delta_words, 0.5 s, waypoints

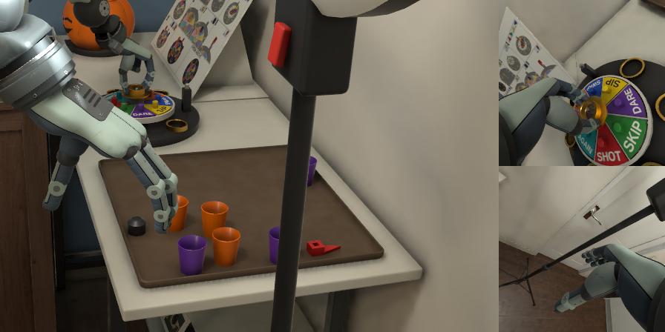R -99 350 620, 0 100 0, 100 0 -10, 81, tips 13 -10 103, 18 89 104, 3 90 105, -11 90 102. L -197 627 1623, 0 100 0, -76 0 -65, 31, tips 12 -14 105, 20 -58 106, 5 -58 105, -9 -36 47. Base. Camera 707, 3 44 90, 100 -6 0

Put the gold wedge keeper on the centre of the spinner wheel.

R right 0 L right 5 down 7 away 4 tipnear 5 tipleft 6 close 15t501487498i499506499m499506498r500500500 B500500500
